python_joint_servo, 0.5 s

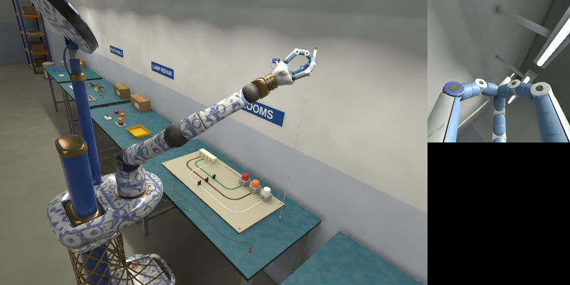R joints 76 53 95 47 -3 -24 -15, 550 -525 888, 55 -59 60, -84 -37 40, 0, tips 0 -9 133, 5 3 131, -7 5 134. Torso joints 592. Base. Camera -331 -1019 1022, 59 66 -46, 77 -64 6
arm.servo_j([1.322, 0.929, 1.658, 0.827, -0.054, -0.427, -0.260])
arm.gripper.move(0.000)
arm.move_thumb(0.000, -0.009, 0.133)
arm.move_index(0.005, 0.003, 0.131)
arm.move_middle(-0.007, 0.005, 0.134)
torso.move(0.592)
base.move(0.000, 0.000, 0.000)

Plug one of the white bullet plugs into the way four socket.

arm.move_thumb(0.000, -0.003, 0.129)
arm.move_index(-0.001, 0.000, 0.127)
arm.move_middle(0.002, -0.001, 0.127)
base.move(-0.006, -0.004, 0.000)
